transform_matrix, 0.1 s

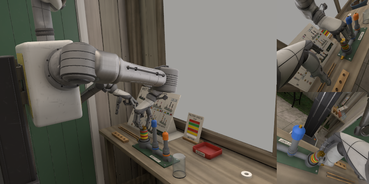R 520 114 131, 0 1 -100, -99 14 0, 21, tips 16 32 134, 26 70 135, 6 70 135, -11 46 61. L 503 270 183, 4 -3 -100, -86 50 -5, 104, tips 9 10 133, 26 -112 135, 6 -113 135, -11 -43 71. Base. Camera -111 -901 585, 50 84 -21, 85 -53 -7
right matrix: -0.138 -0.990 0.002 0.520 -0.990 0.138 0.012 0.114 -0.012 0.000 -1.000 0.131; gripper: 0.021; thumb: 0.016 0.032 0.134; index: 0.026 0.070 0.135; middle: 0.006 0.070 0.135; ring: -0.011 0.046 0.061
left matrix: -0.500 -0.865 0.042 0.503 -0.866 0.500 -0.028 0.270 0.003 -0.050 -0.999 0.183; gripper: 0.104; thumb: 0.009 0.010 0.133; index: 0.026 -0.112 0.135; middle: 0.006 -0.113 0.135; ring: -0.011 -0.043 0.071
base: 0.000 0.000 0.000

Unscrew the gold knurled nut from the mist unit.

right matrix: 0.238 -0.971 0.002 0.519 -0.971 -0.238 0.004 0.115 -0.003 -0.003 -1.000 0.132; gripper: 0.007; thumb: 0.016 0.039 0.132; index: 0.025 0.066 0.134; middle: 0.006 0.066 0.134
left matrix: -0.501 -0.865 0.042 0.502 -0.866 0.500 -0.029 0.270 0.004 -0.051 -0.999 0.183; ring: -0.010 -0.043 0.071
